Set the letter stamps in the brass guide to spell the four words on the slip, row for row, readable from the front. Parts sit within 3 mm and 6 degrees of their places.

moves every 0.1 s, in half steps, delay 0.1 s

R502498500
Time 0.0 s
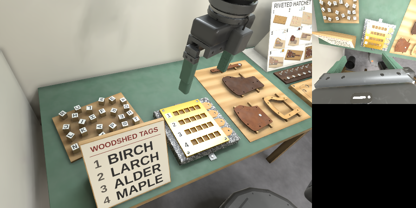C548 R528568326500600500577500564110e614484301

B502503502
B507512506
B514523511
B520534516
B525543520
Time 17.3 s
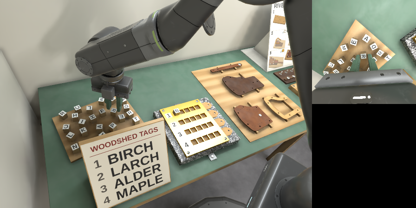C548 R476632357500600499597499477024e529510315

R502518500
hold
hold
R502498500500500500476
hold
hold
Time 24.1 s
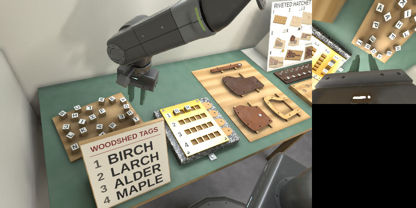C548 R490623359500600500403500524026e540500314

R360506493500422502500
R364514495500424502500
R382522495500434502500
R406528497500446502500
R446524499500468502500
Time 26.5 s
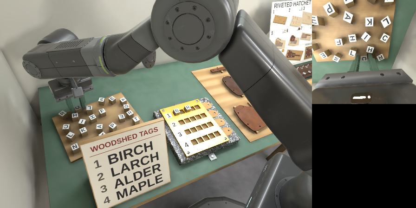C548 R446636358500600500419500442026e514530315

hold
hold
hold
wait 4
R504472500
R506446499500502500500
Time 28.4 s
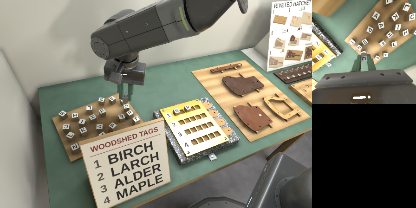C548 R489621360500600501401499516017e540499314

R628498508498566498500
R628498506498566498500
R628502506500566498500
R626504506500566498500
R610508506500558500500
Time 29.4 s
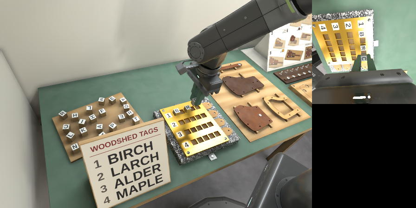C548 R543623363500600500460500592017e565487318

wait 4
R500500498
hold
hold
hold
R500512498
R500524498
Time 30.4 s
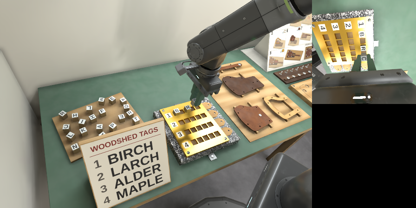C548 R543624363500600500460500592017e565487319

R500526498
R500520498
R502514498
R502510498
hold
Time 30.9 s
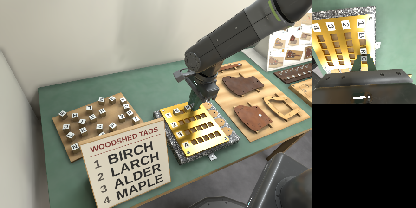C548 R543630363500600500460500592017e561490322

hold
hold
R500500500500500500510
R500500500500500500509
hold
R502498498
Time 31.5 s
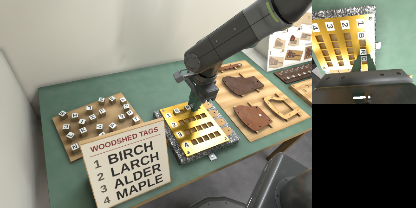C548 R543631363500600500460500592017e561491323

hold
hold
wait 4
R500482498
R498466498
R484466497
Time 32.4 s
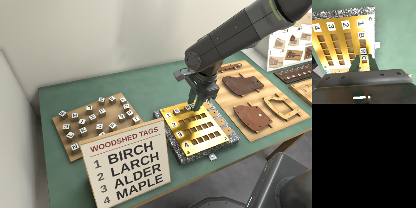C548 R543628363500600500460500592026e561490322

R465476493500502500500
R429484489
R397490486500504500500
R381494483500504500500
R375498480500504500500
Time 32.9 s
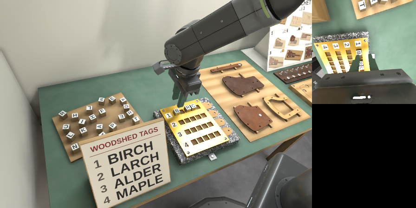C548 R525623361501600500462500592026e558489316

R375498480500504502500
R375498480500504502500
R375498480500504502500
R373500482500504502500
R375500482500504502500
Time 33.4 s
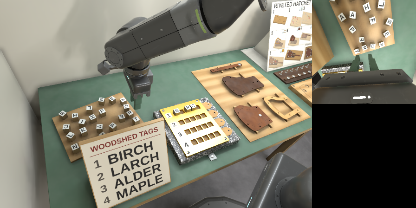C548 R490623355501600500465500594026e541498313

R375500482500504500500
R375504482500504500500
R377514482500504502500
R395522484500504502500
R417526488500504502500
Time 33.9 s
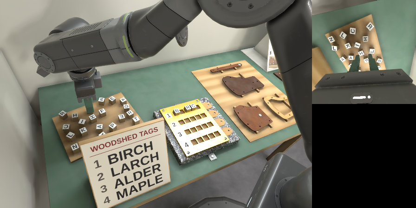C548 R455625351501600500469500595026e523514310

R450522493
R480516498
R498508500
hold
hold
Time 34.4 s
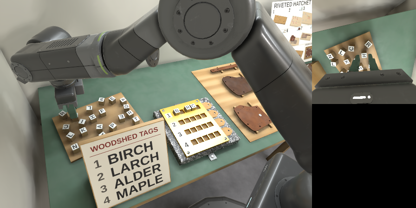C548 R446630349501600500470500596026e515525309

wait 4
R504496502
hold
hold
hold
R502512500
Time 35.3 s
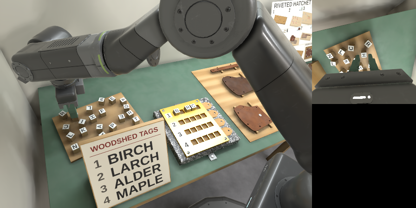C548 R446630350500600500470500595026e515525310

R502526500
R504526500500502500500
R504516498
R502508500
R502502500
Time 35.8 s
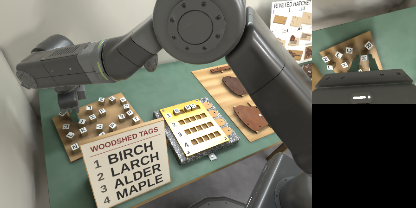C548 R446636349501600500471500596026e514527310

R502498500
R502498500500500500474
R502498500
hold
hold
hold
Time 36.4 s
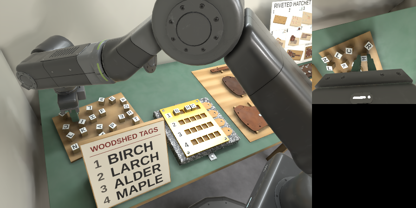C548 R446636350501600500471500596017e514528310

hold
R502472500
R506446501
R520438502
R542448506500498500500
R577460513500496500500
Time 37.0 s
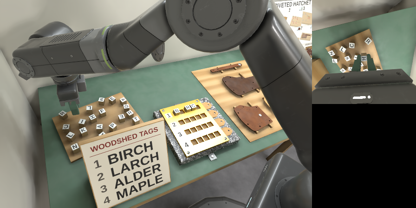C548 R449626350500600500471500596017e517522309

R611472518500496500500
R629482518500496500500
R635490519500496500500
R637496521500496500500
R637498521500496498500
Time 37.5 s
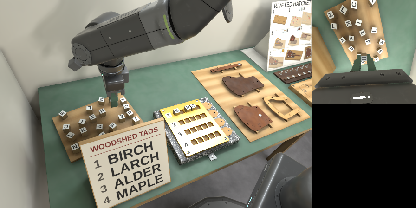C548 R480621355500600500467500594017e534503311

R637500521500496498500
R635500521500496500500
R635498521500496500500
R635498521500494498500
R635502521
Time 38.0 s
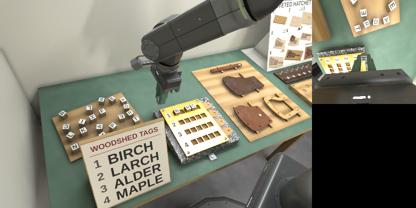C548 R517621361499600500463500593017e552491315

R631504518500496498500
R615508517
R593510515502496500500
R558510507
R524506502
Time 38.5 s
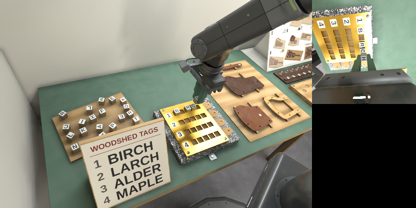C548 R547623365499600500460500592017e567486319

R504502500500500498500
hold
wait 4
R500500498
R498500498
hold
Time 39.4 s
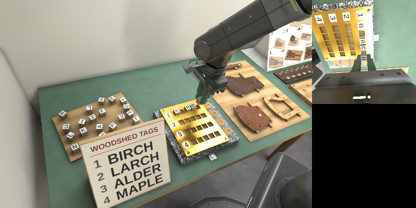C548 R548624365500600500460500592017e567486320

hold
hold
R502512498
R502524498
R500526498
R500520498
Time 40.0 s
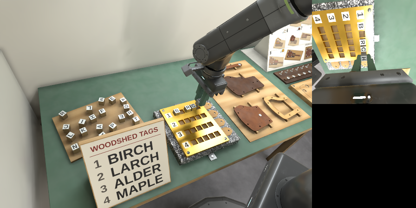C548 R548627365500600500460500592017e565488322

R502514498
R502510498
hold
R500500498
hold
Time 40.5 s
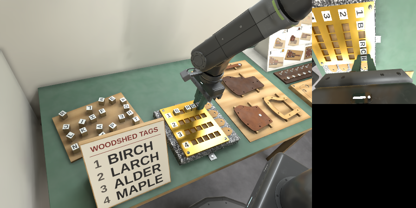C548 R548631365500600500460500592017e563490324

hold
R502500498500500500510
R502500498500500500509
hold
hold
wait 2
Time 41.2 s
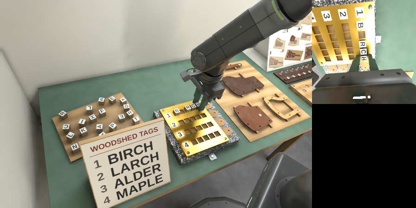C548 R548631365500600500460500592026e563490325

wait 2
R500480500
R498464500
R486464497
R466476495500502500500
R430486493500506500500
R402490491500508500500
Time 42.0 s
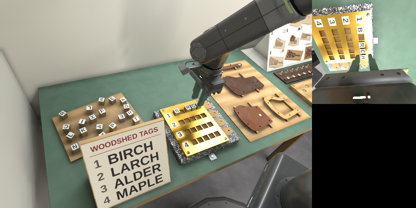C548 R546625365500600500460500592026e565487320

R386494489500508500500
R381496489500508500500
R379498489500508502500
R381500489500508502500
R380500491500508502500
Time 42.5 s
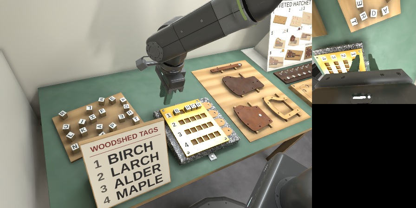C548 R514623363501600500468500595026e551493317

R380498491500510502500
R381498489500510500500
R381500489500508500500
R381506489500508502500
R384514491500508502500
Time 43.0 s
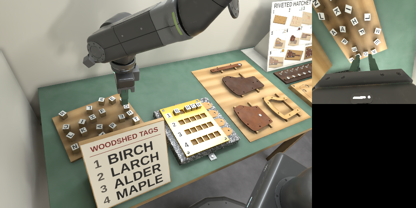C548 R480623360501600500476500597026e534504315

R398522492500508502500
R418526492500506502500
R452522496
R482516498
R500508500
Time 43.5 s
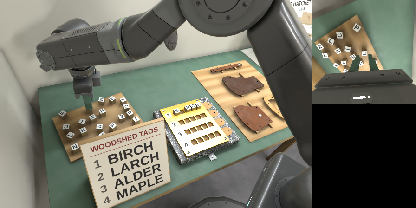C548 R455629358501600500482500598026e520520314

hold
hold
hold
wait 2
R504498502
hold
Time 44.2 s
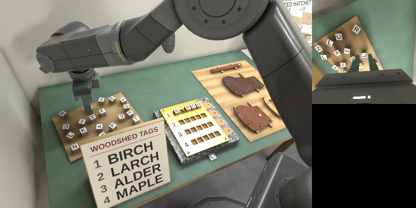C548 R455630358500600500481500598026e520521314

hold
hold
R502512500
R502524500
R502524500
R502518498
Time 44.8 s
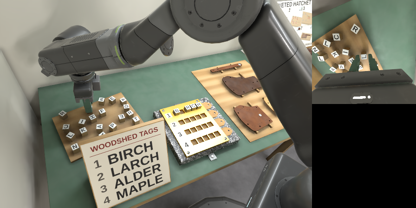C548 R455634358500600500481500598026e519522315

hold
R502502500
R502498500500502500474
hold
hold
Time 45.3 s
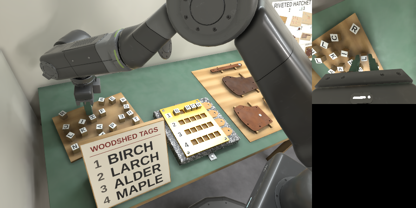C548 R455636358500600500482500598026e518524315

hold
hold
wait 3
R502472500
R504446500
R516440498500514500500
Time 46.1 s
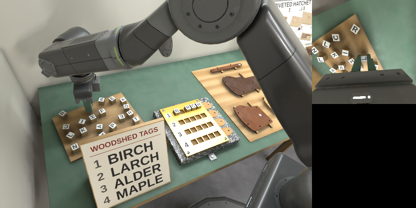C548 R455632358500600500482500598017e519523315

R533450495500532500500
R559460493500560500500
R583470490500588500500
R598482485500604500500
R602492485500608500500
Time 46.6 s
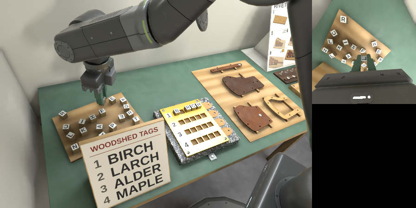C548 R470621356500600500536500593017e529509312

R602498485500610500500
R602498485498610500500
R602498485498610500500
R602498485500610498500
R602498485500610498500
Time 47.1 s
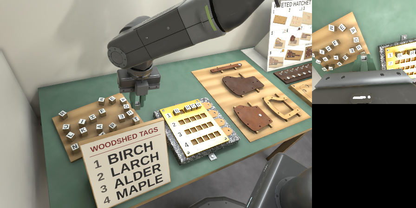C548 R497621352500600500599500517017e544495310

R602500485500612500500
R602502485500612500500
R598504485500608500500
R588508486500594500500
R571510489500576500500
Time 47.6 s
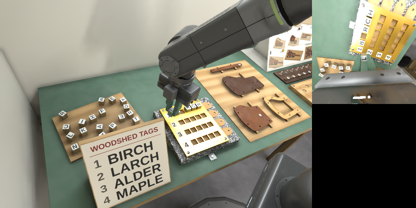C548 R524622348500600500565500424017e557487309

R541508494500546500500
R516506498500520498500
R504504498
hold
hold
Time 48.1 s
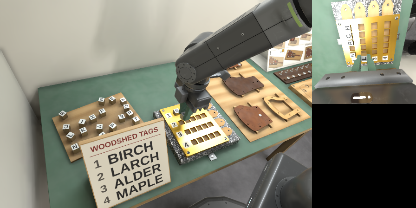C548 R532624347500600500540500408017e560485309

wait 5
R500512498
R500524498
R500526500
R502520500
R502516498
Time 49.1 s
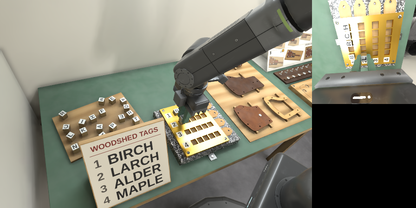C548 R532628347501600500540500408017e557488311

R502512498
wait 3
R502500498500500500510
R502500498500500500509
hold
hold
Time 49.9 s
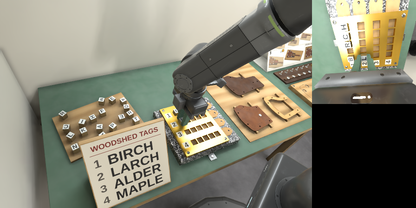C548 R532631347500600500540500408017e555489313

hold
R500498500
hold
hold
hold
R502480498
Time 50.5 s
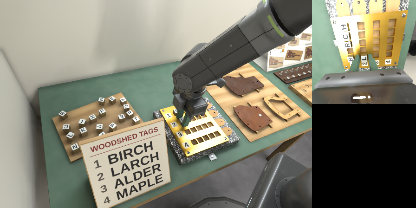C548 R532631347500600500540500408026e555489313

R500464500500498502500
R491466505500488502500
R475478512500472500500
R448486523500446498500
R427490533500422500500
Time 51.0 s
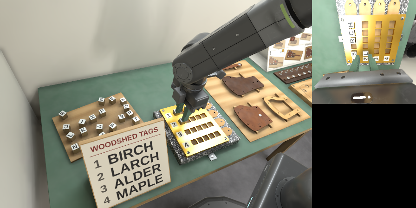C548 R529624348500600500549500413026e558487310

R414494538500410500500
R412496540500406500500
R410498540500402500500
R410500540500402502500
R410506540500404502500
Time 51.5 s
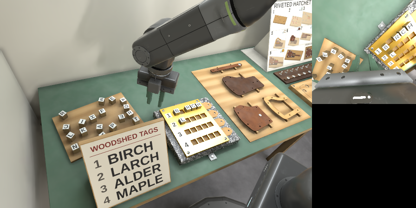C548 R506623359501600500598499478026e547494315

R412514540500406500500
R422522535502416500500
R439526528502432502500
R466522517500458502500
R487518507500482500500
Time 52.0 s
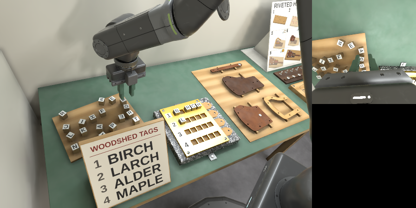C548 R484628369501600500583499556026e534508321

hold
hold
R502498498
hold
R502502498
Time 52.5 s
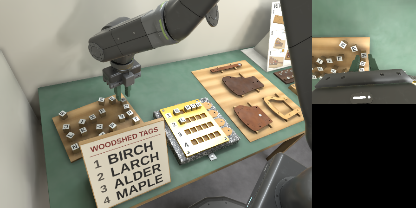C548 R482630370501600500578499562026e532510322

R502512500
R502524500
R502524500
R502518498
R502508498
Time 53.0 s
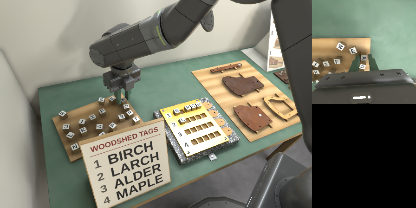C548 R482635370501600500579499562026e530512323

hold
hold
R502498500500500500474
hold
hold
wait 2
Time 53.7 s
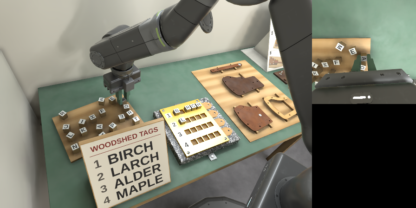C548 R482636370501600500579499562017e530513323

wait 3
R502474498
R504448498
R517440494500490502500
R540450486500474500500
R573460473500450500500
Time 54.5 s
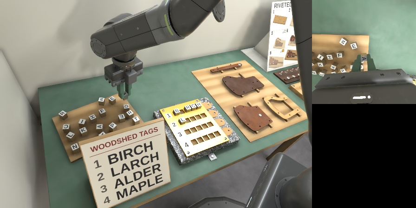C548 R485626369500600500575500566017e534508321

R604470462500430500500
R623482455500420500500
R627492454500414498500
R627500454500412498500
R625506453500414500500
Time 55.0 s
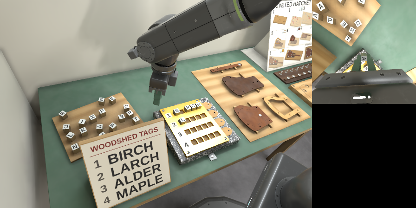C548 R514621358500600501514499599017e551492314

R610510458500424500500
R588510466500438498500
R552508481500464498500
R523506492500486498500
R506504499500496500500
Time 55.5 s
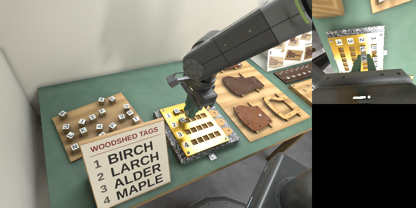C548 R537623349500600500461499592017e563485310

R500500498500498500500
hold
hold
R502512500
R502524500
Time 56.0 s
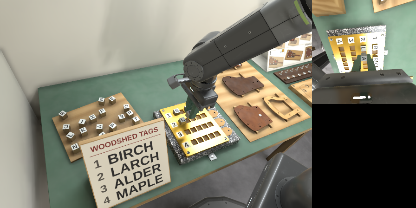C548 R537624349500600501460500592017e562485310

R500526500
R500520500
R502516498
R502512498
hold
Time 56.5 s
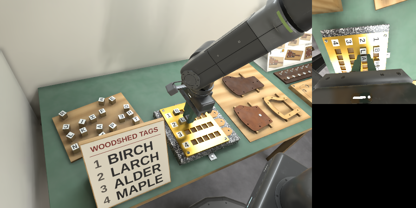C548 R537630349500600500460500592017e558488314

hold
hold
R502500500500500500510
R502500500500500500509
hold
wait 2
